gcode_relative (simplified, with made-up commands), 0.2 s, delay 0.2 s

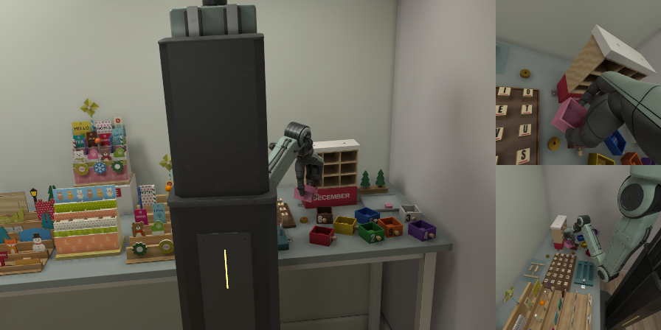R 402 -254 117, -2 3 -100, 87 -49 -3, 32, tips 19 21 148, 19 91 150, 8 54 75, -13 52 67. Base. Camera -1219 -98 781, 94 3 -33, 1 -100 -5

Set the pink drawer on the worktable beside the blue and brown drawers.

G91 G1 X7.4 Y-47.0 Z-8.1 A-1.6 B0.2 C-4.3 S17.0
